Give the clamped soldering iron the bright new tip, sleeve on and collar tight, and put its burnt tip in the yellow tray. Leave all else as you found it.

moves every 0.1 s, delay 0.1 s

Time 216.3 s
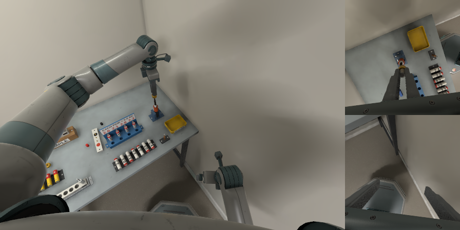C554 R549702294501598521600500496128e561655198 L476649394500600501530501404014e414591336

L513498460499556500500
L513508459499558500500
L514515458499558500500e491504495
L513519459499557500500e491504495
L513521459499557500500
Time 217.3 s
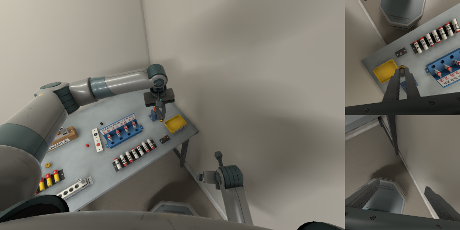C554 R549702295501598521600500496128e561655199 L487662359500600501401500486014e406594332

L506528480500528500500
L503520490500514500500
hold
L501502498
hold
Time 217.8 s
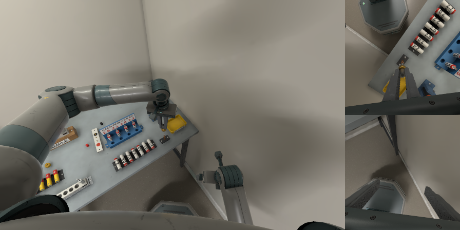C554 R549702295501598521600500496128e561655199 L489671353500600500402500520014e407597331

hold
hold
L500509500
L500520500
L500531499
L500535499500500500500
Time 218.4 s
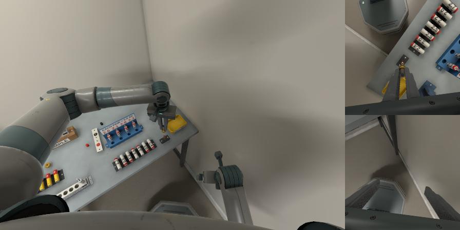C554 R549702295501598521600500496128e561655199 L489676353500600500402500519014e407598331

L500534499
L500530499
L500523499
L500517499
L500510499
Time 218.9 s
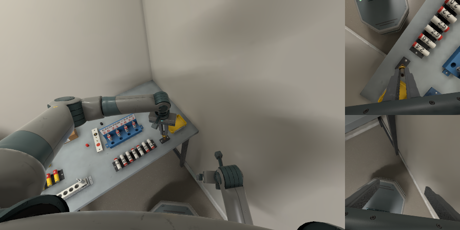C554 R549702295501598521600500496128e561655199 L489689353500600500402500519014e409605327

hold
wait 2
L501499499
L501501499
L501503499
L500504499
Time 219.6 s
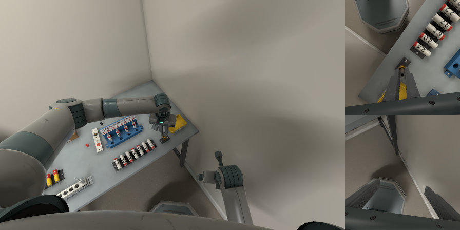C554 R549702295501598521600500496128e561655199 L489692353500600500402500519014e410607327

L500504499
L500504499
hold
hold
L500501498
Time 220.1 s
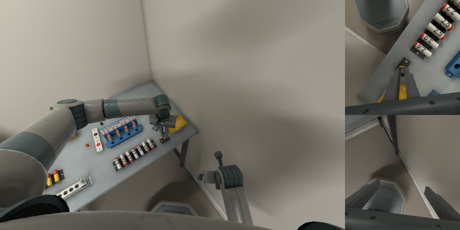C554 R549702295501598521600500496128e561655199 L489693353500600500402500519014e410608327

L499500498
L498499497
L498499497e498497501
L498499497
L499500498
hold
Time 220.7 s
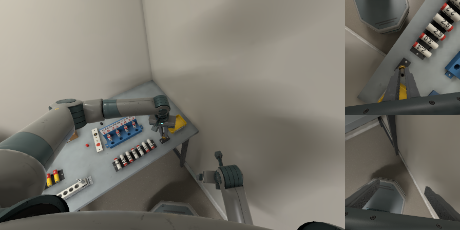C554 R549702295501598521600500496128e561655199 L488693352500600500402500519014e409607326

L500500499
L501501500
L501502500
hold
L501502500
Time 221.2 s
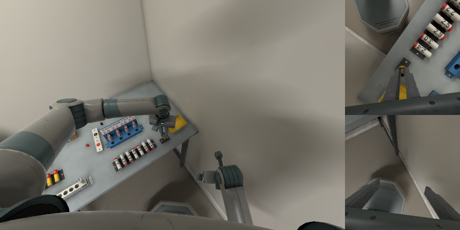C554 R549702295501598521600500496128e561655199 L489693353500600500402500519014e410607327

hold
hold
hold
L500501498
L499500498
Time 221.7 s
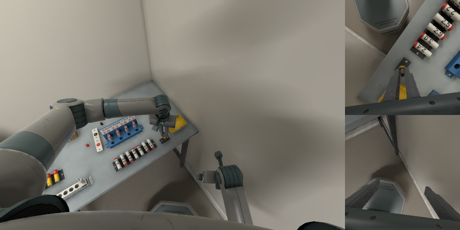C554 R549702295501598521600500496128e561655199 L489693353500600500402500519014e410607327

L498499497
L498499497
hold
L499500498
hold
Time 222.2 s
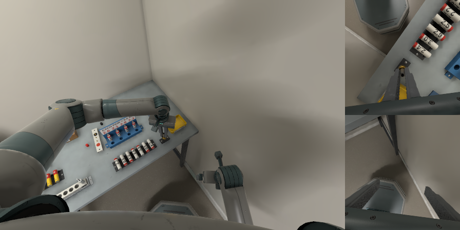C554 R549702295501598521600500496128e561655199 L488693352500600500402500519014e409607326

L501500500
L502500501
L502500501
L502500501
hold
hold
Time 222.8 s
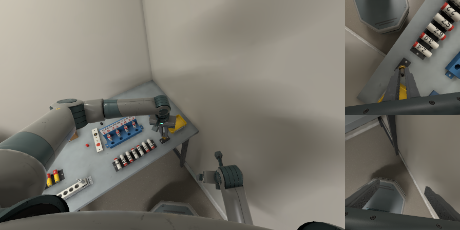C554 R549702295501598521600500496128e561655199 L489694353500600500402500519014e410607326

hold
hold
L500500499
L500501499
L500502499
L500502499
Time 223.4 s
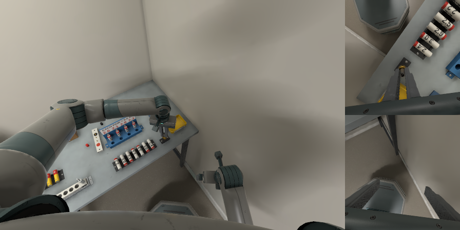C554 R549702295501598521600500496128e561655199 L489694353500600500402500519014e410608326

hold
hold
hold
L500505499
L500512499
L500516498
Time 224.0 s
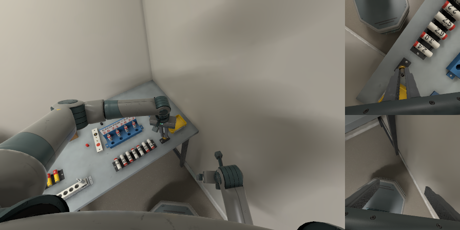C554 R549702295501598521600500496128e561655199 L489695353500600500402500519014e411608326

L500515499
L500510499
hold
hold
hold
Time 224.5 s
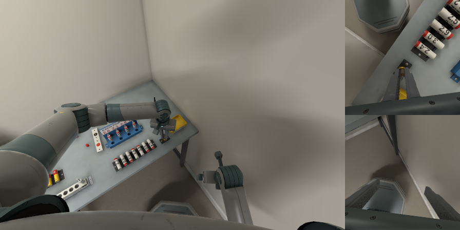C554 R549702295501598521600500496128e561655199 L489701353500600500402500519014e412611325

L501499499500500500514
hold
hold
hold
L500497499
L500485499
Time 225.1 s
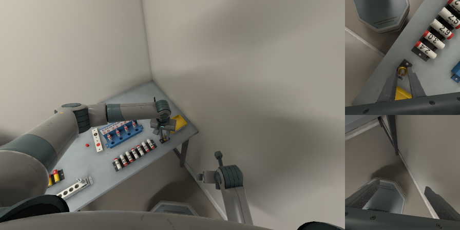C554 R549702295501598521600500496128e561655199 L489701353500600500402500519028e412611325

L500471500
L499457501501501500500e491478511
L498449504502503500500
L495444513505509499500
L491445524510516497500
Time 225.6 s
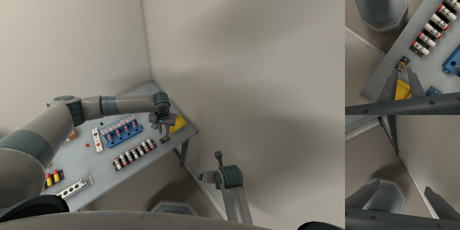C554 R549702295501598521600500496128e561655199 L489686354500600502402500522028e409605328

L487447537515525494500
L485450545518531492500
L484452550519535489500
L485455551519536487500e452466488
L486462548517534485500e456469486
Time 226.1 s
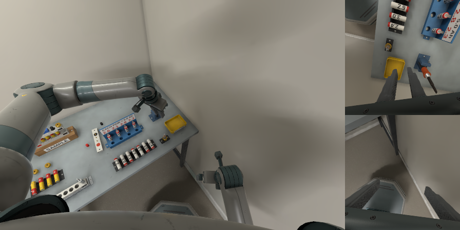C554 R549702295501598521600500496128e561655199 L483664372517596522420501559028e395591329

L488470544515532484500e463476485
L489478540512530484500
L490489535510527485500
L491499531509524486500
L493507527508522487500
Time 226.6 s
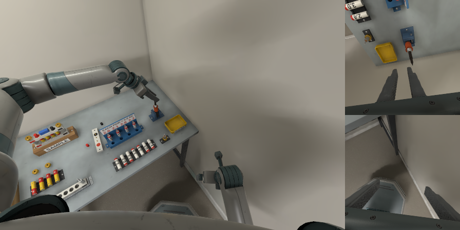C554 R549702295501598521600500496128e561655199 L478654390549584523455502589028e380582323

L495517519506515491500
L498528509503508495500
L501534501
L501533499
L501522498501500500500
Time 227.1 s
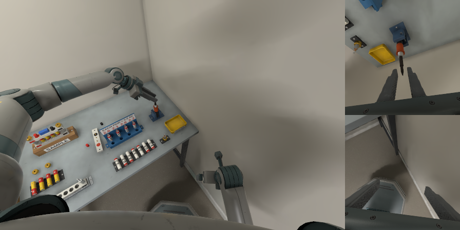C554 R549702295501598521600500496128e561655198 L476665396562577518471501596028e382590321

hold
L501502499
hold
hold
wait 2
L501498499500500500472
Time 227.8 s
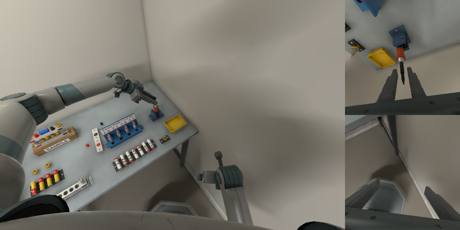C554 R549702295501598521600500496128e561655199 L476669396562576519471500596028e383594320

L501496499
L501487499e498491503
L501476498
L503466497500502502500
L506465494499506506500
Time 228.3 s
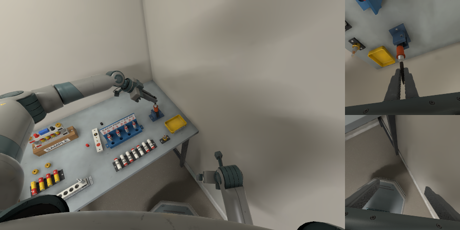C554 R549702295501598521600500496128e561655198 L476666396562576519471500596010e382591321

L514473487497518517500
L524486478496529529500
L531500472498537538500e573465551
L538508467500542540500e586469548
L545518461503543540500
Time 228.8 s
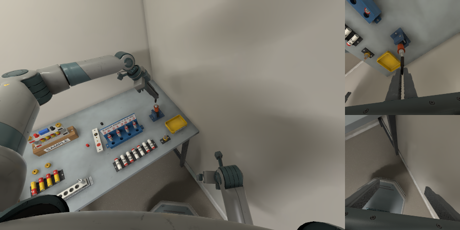C554 R550702294501598520600500496128e563655197 L480657393538592504498496600007e395578331

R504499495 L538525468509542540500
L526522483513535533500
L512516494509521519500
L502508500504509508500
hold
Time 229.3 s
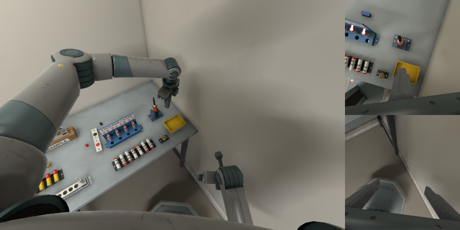C554 R548702295500598521600501496128e559655199 L492665383491599507551499586000e426573345

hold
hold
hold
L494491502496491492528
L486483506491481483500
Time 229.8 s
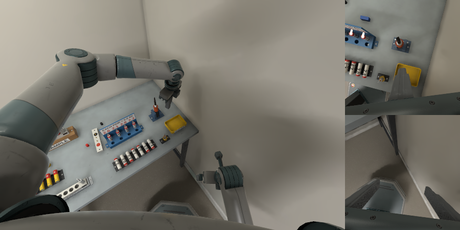C554 R549702294501598521600500496128e561655198 L494666383487599509555500584000e429573344

L477476511488470473500
L474473514489465467500
L473475517492462462500
L473480520496461461500e421523461
L473490522500462462500e427529454
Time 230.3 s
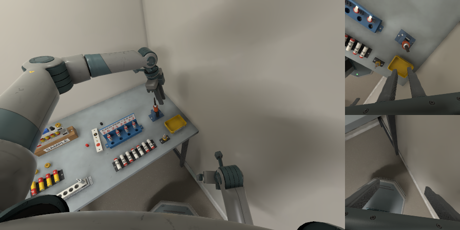C554 R549702294501598521600500496128e561655198 L486658388525597497516499599028e404576337

L476500522504466466500e440532453
L483515515504476477500
L492528508503488488500
L499533502
L501532500
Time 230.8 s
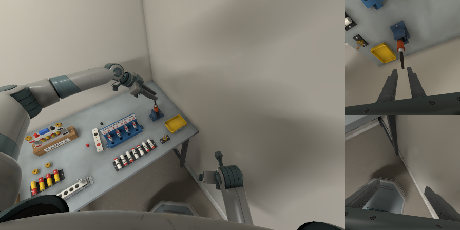C554 R550702295501598521600500496128e562655199 L477660396561577518472500596028e382588322

L501520499
L501509498
hold
L501499498500500500500
hold
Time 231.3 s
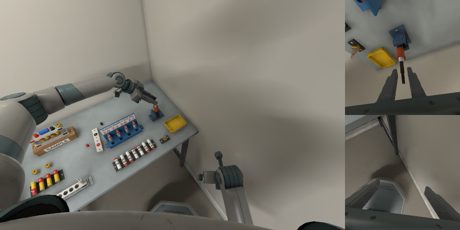C554 R549702295501598521600500496128e561655198 L476669396561577519471500596028e383594320

hold
L501500500500500500472
hold
hold
hold
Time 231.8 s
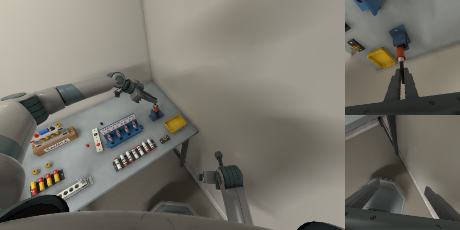C554 R549702295501598521600500496128e561655199 L476669397562577519471500596010e384594320

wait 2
L501489499
L501479499
L501470499e493484503
L502468497500502502500e496481506
L509471490498511510500e512475520
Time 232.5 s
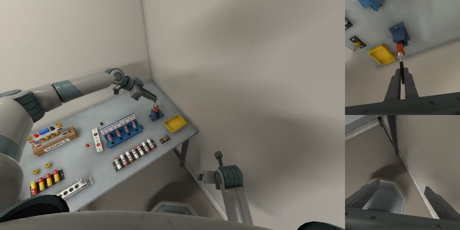C554 R549702295501598521600500496128e561655198 L477662396561577519471500596010e382591321

L518477483496522521500e533468534
L526491477497533532500e558464547
L530504475499539540500
L531516475505542544500
L530523478510543544500
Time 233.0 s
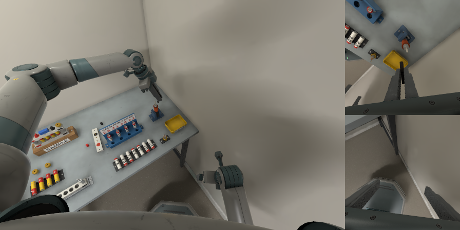C554 R550701295501598521600500496128e561655198 L485658388531595497512499599010e397578334

L530529481516544542500
L531534484521544540500
L532541487525542535500e585508506
L532547490526538529500e579518498
L528553492523531520500
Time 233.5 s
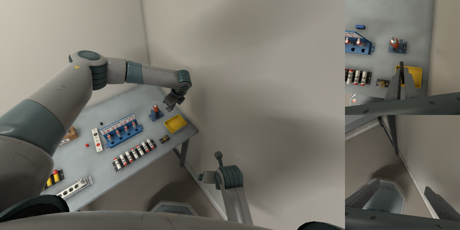C554 R549702294501598521600500496128e560655198 L498673381476594524570500571010e436574344

L522555494518523513500
L513551496511513507500
L506543497505507503500
L501527498
hold
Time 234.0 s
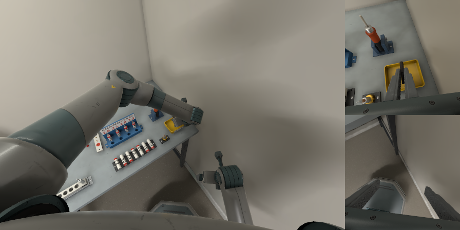C554 R549701295501598521600500496128e560655199 L505695380471582550587501550010e456589339

hold
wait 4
L498499499
hold
L498499500
hold
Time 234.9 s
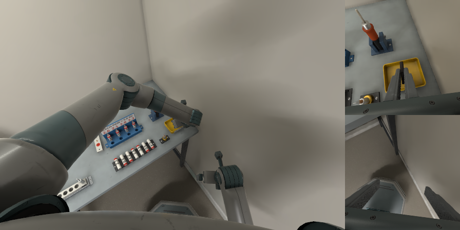C554 R549702295501598521600500496128e560655199 L505696380471582550587500550010e456591338

hold
L499499499
L499500499
L500507498
L501516498
L501521497
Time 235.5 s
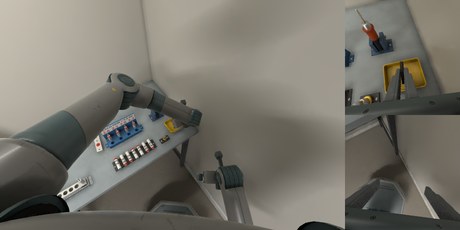C554 R549701295501598521600500496128e560655199 L505697380471582550587500550010e456591338

L501521498501500499500
L501514499
L500507499
hold
hold
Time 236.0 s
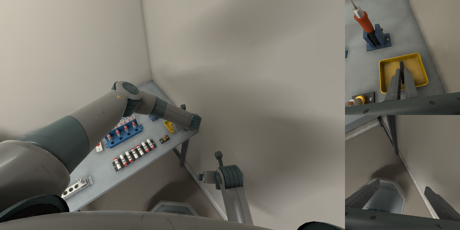C554 R549701295501598521600500496128e560655199 L505705380472582550587500550010e458597335

hold
L500499499500500500514
hold
hold
hold
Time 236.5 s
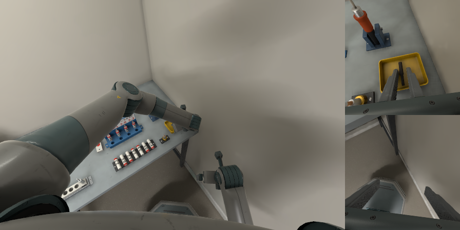C554 R549701295501598521600500496128e560655199 L505705380472582550587500550024e459597335

L499492499
L499478499e496483508
L498461498499498500500
L496447496498493499500
L492445491496482497500
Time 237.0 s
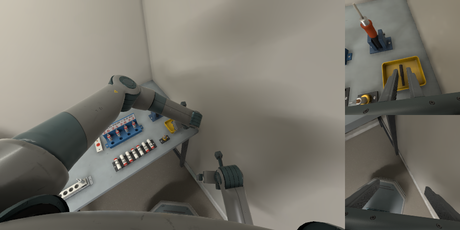C554 R549702295501598521600500496128e560655199 L505697379471582549586500551024e457593337

L487450483493465494500
L483462476491451491500e489489505
L482474472491443489500e486499502
L483485471493441487500e478506500
L484492471495441486500e468513498
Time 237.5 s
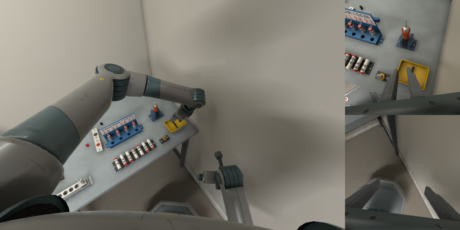C554 R549702295501598521600500496128e560655199 L500680372461589523550499587024e451584342

L486496473498441486500e460514496
L487498475501441486500e454516494
L488500476504440486500e447517491
L488501478506440487500e443518487
L488504480509440488500
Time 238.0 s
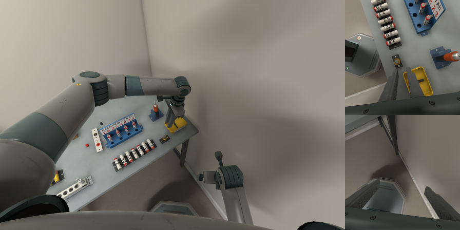C554 R549701294501598521600500496128e561655198 L494678360480597491454499589024e433589340

L488507482511441490500
L489516484511445492500
L490527487509455494500
L493536491507469496500
L496537495504483498500
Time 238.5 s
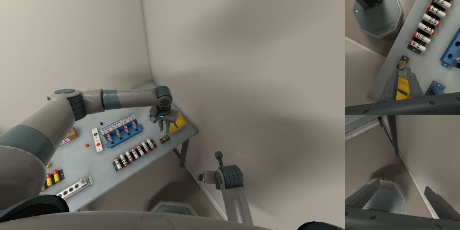C554 R549701295501598521600500496128e561655199 L489685354499600498404500528024e411600331

L499531497e503514492
L500518499e505506498
hold
hold
hold
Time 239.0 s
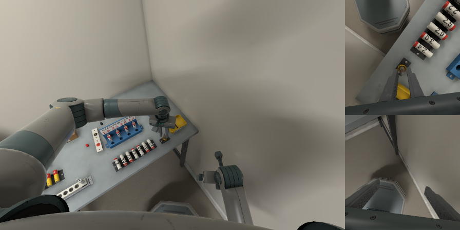C554 R549702295501598521600500496128e561655199 L488695353500600500402500519024e410606327

hold
hold
L501499499
hold
hold
L501499499500500500476
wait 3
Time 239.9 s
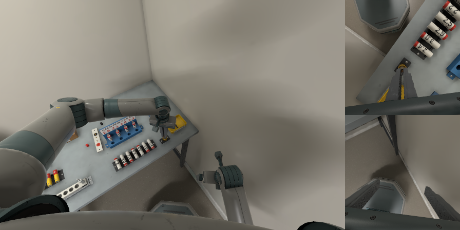C554 R549702295501598521600500496128e561655199 L489695353500600500402500519007e411606327

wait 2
L500485499
L500471499
L500457500
L499451501500497501500
L497447506500491501500
L496446512500482501500e495475511
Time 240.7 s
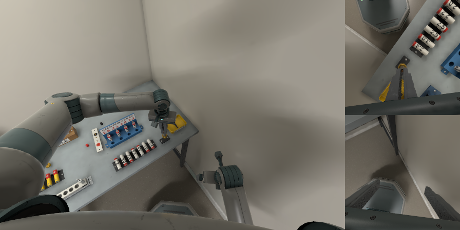C554 R549702295501598521600500496128e561655199 L489683353500600500402500518007e408601329

L493447522500469500500
L490450530500458500500
L487457536499449500500
L486464540500444500500
L486470542500442500500e504489506
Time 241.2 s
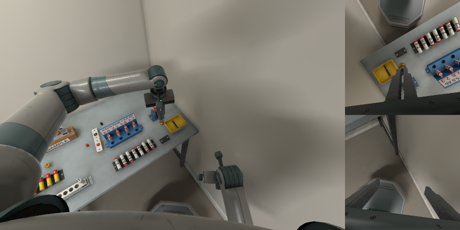C554 R549702295501598521600500496128e561655199 L485661363500600500405500470007e406592333

L486473542501441500500e505489506
L486477542501441500500e509491507
L486482542501441500500e511494506
L486489542501441500500e514497506
L486495540501443501500e516498506
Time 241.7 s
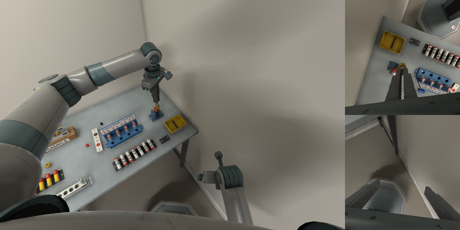C554 R549702295501598521600500496128e561655198 L479650382500600499464500407007e409588335

L489507532501454501500e515503504
L493516522501467500500
L496515511501482500500
L498508503
L500501500
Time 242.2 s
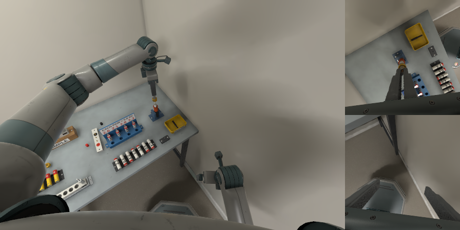C554 R549701294501598521600500496128e561655198 L475653395500600499527499404007e414589336

hold
hold
hold
L500503499
L500507499
L500510499
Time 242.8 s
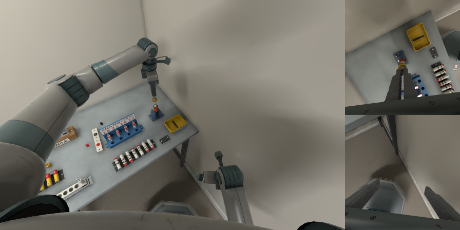C554 R549701294501598521600500496128e561655198 L475654396500600500528500404007e414590336

L501510499
hold
L500503498
L500500499
hold
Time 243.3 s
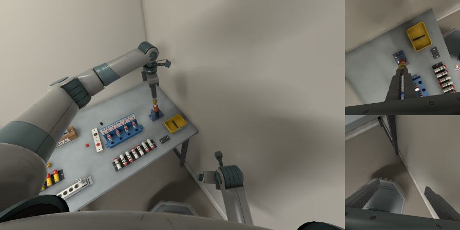C554 R549701294501598521600500496128e561655198 L475658396500600500528500404007e415592336

hold
hold
L500505499
L500512499
L500516498
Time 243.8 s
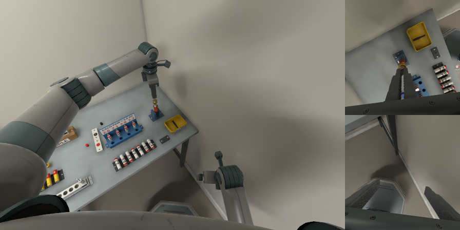C554 R549701294501598521600500496128e561655198 L475659396500600500528500404007e415592336

L500515499
L500510499
L500507499
hold
hold
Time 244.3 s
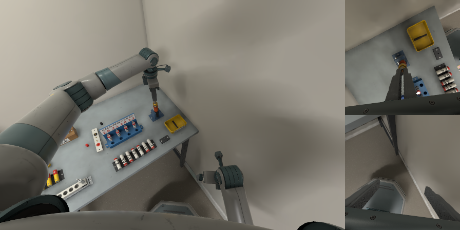C554 R549701294501598521600500496128e561655198 L475665396500600500528500404007e416595335

hold
L501500499500500500533
hold
hold
L500499498
L500501498500499500500
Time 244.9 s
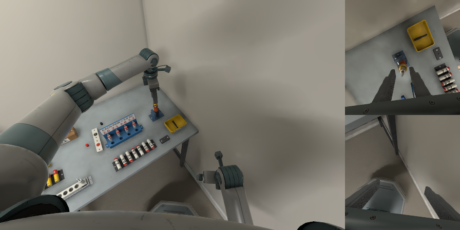C554 R549701294501598521600500496128e561655198 L475665396500600500528500404040e416595335

L500510498500497500500
L500520499500494500500
L500527499500492500500
L500527499500492500500e508510497
L500519499
